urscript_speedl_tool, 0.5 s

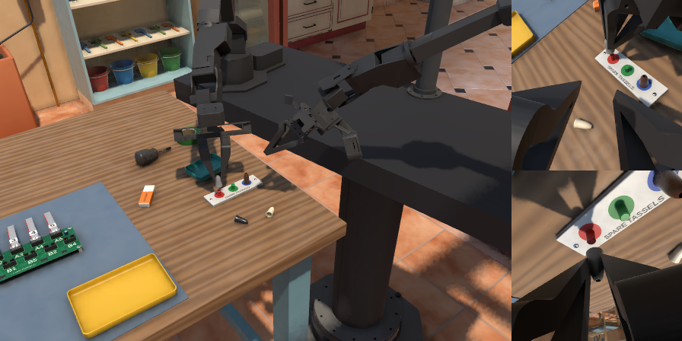R -96 523 741, 7 88 -47, 99 -1 13, 10. L 15 463 733, -76 64 -14, 22 46 86, 27. Camera 575, -2 57 82, 100 4 0

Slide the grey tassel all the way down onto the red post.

speedl(in_tool([0.003, -0.002, 0.012, 0.00, 0.02, 0.01]), a=5) # right
rq_move(255) # right
speedl(in_tool([0.000, 0.000, 0.000, 0.00, 0.00, 0.00]), a=5) # left
rq_move(152) # left
